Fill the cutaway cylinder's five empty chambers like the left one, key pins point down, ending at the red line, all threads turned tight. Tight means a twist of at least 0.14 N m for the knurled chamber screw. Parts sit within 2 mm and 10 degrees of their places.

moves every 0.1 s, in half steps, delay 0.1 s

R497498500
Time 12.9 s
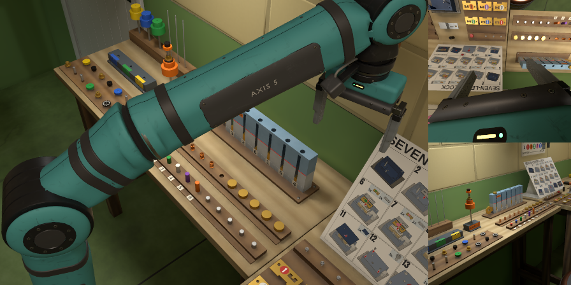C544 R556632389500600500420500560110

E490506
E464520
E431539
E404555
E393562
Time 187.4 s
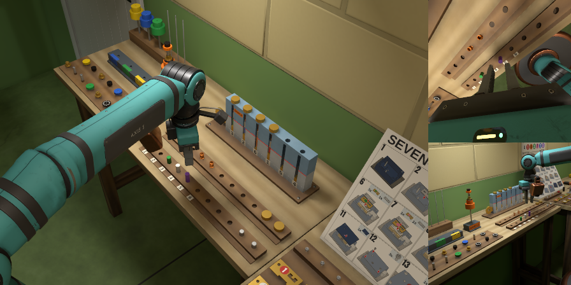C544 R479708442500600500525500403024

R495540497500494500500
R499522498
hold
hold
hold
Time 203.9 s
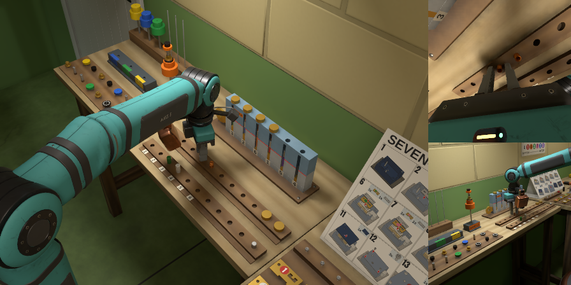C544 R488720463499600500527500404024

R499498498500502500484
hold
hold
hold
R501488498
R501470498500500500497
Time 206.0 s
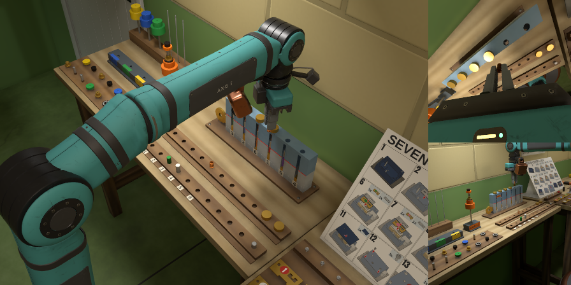C544 R536683450499600501526501404011

R536520489499500498497
R512518495501500498497
R500512500500500500497
R498504499500500500497
R498500499500500500497
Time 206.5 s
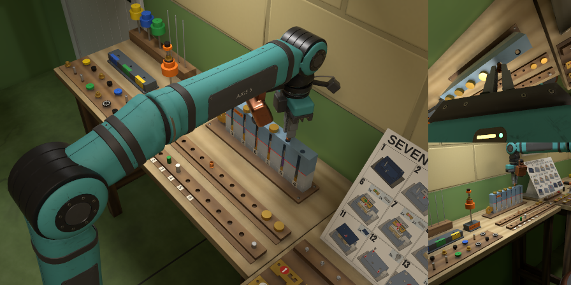C544 R543687448499600500526500404011

R498500499501500498497
R498498499501500498497
R498498499500500500497
R498498499500500500497
R498498499500500500497
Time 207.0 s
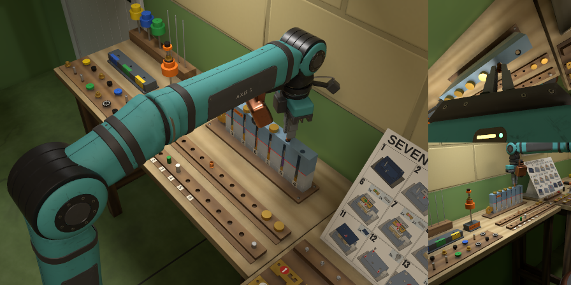C544 R543687448500600500526500404011

R496500499500500500497
R496502499500500500497
R498506499500500500497
R498510499500500500497
R498512499500500500497
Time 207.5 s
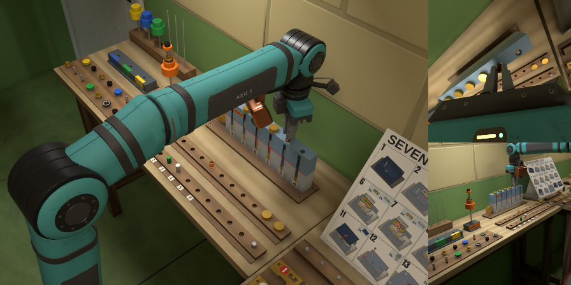C544 R543689448500600500526500404011

R499512498500500500497
R499510498500500500497
R499510498500500500497
R498510499500500500497
R498504499500500500497
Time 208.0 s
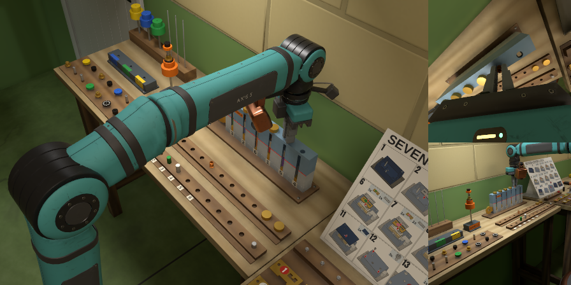C544 R543692448499600500526500404011

R498500499500500500497
R498498499500500500497
R498498499500500500497
R498498499500500500497
R496496499500500500514
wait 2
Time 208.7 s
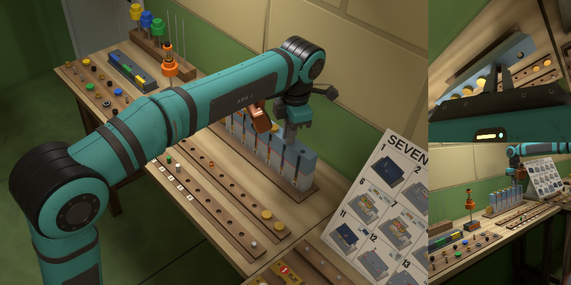C544 R543692448499600500526500404025

hold
R499490496500500500512
R496476491
R488466474
R476472444
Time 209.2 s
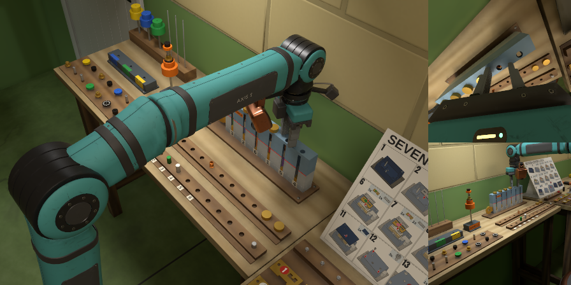C544 R542690448499600500526500404037

R463486413
R455500390
R454516386
R455538390
R461562407
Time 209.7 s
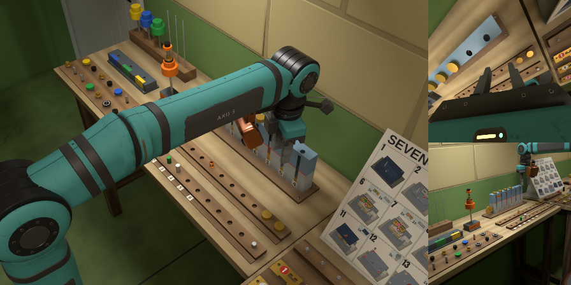C544 R533691424499600501526501404037

R469586423
R477596446
R484596467
R490580483
R496560493
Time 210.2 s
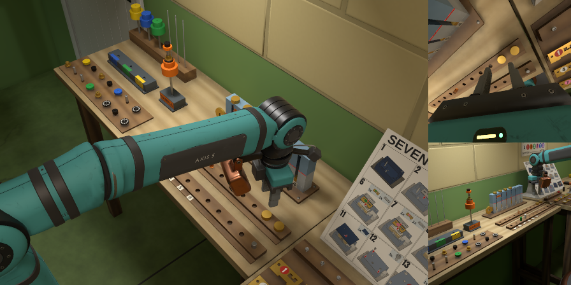C544 R529709413499600500526500404037

R499538498
R499520498
R498508499
hold
hold
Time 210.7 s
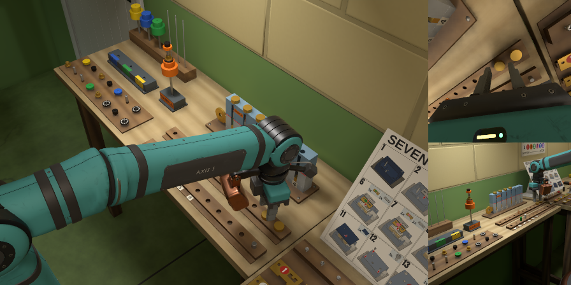C544 R528717412499600500526500404037

hold
R499510498
R499522498501500498500
R499526498
R498518499
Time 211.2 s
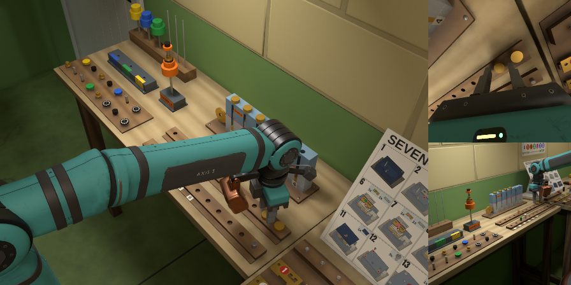C544 R528721412500600500526500404037

hold
hold
hold
R498498499500500500479
hold
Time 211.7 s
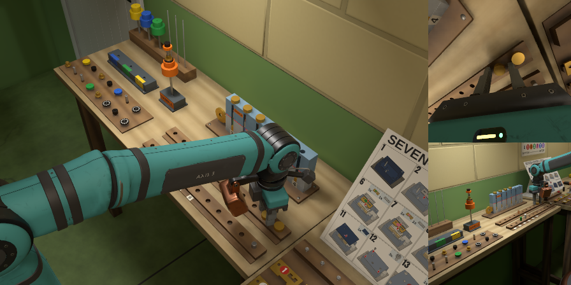C544 R528722412500600500526500404024

hold
hold
R500490500
R500472500
R500448500
R499420502
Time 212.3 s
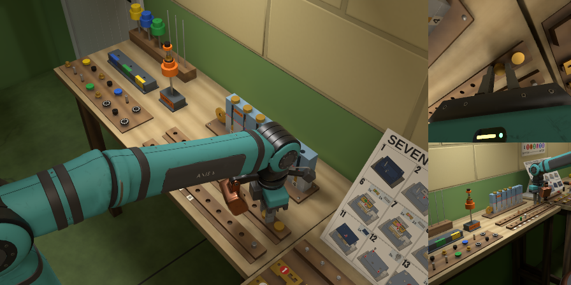C544 R528719412500600500526500404024

R503402511
R508388523
R514390539
R522398558
R529416578
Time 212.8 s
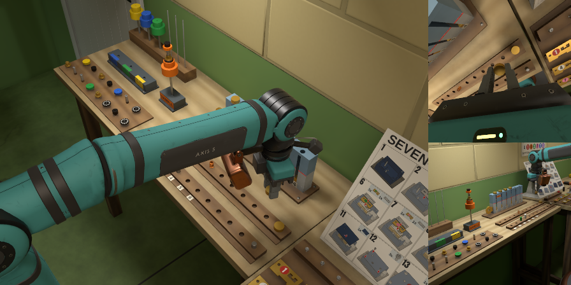C544 R530696417500600500526500403024

R536436595
R538458604
R540476606
R536492597
R530504579
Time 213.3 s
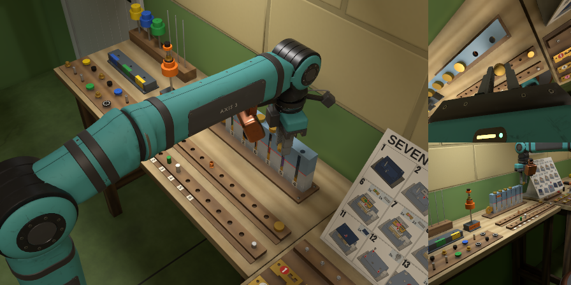C544 R539685439500600499526500403024

R519514553
R508518525
R500514508
R498508499
hold
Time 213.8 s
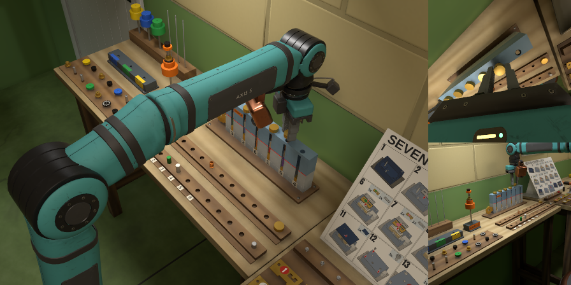C544 R543688448500600500526500403024

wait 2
R498498499
R498500499
R498502499
R498506499
R498508499
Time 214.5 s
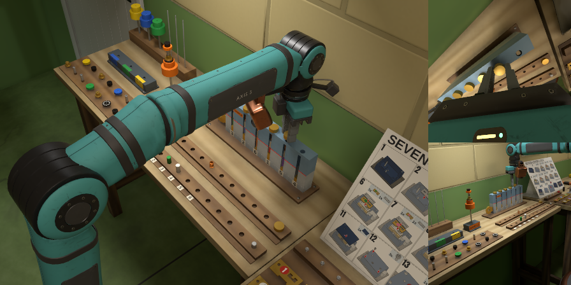C544 R543689448500600500526500404024

R498510499
R498508499
hold
R498502499
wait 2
R498502499500540500500
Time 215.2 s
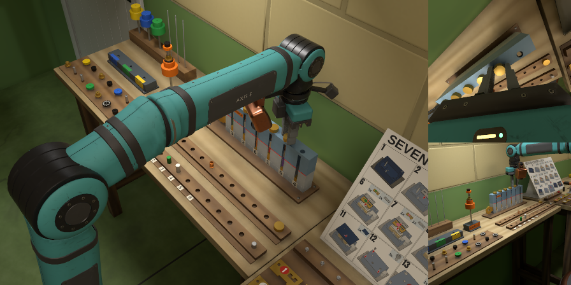C544 R543691448500600500526500404024

R498502499500578500500
R498500500500606500500
R498500500500612500500
R498500500500614500500
R498500499500612500500
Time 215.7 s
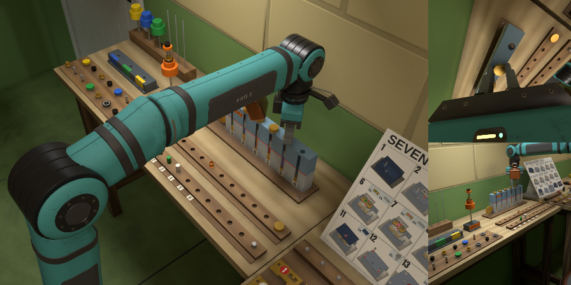C544 R543691448500600500463500407024

R499500498500612500500
R499500498500612500500
R499500499500614500500
R498500499500600500500
R498500499500528500500
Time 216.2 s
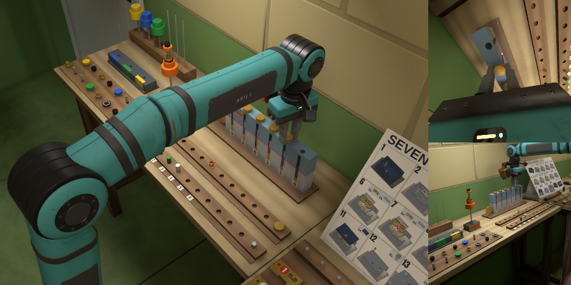C544 R543691448500600500403500477024

R498500500500448500510
R498500500500390500507
R498498499500374500500
R498496499500372500500
R498496499500372500500
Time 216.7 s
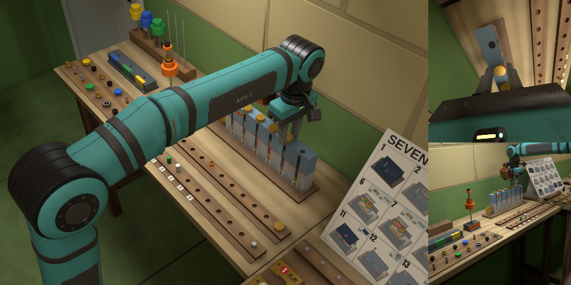C544 R543691448500600500432500427031

R499498498500372500500
R497498499500372500500
R498498499500372500500
R498496500500386500500
R498496500500462500500
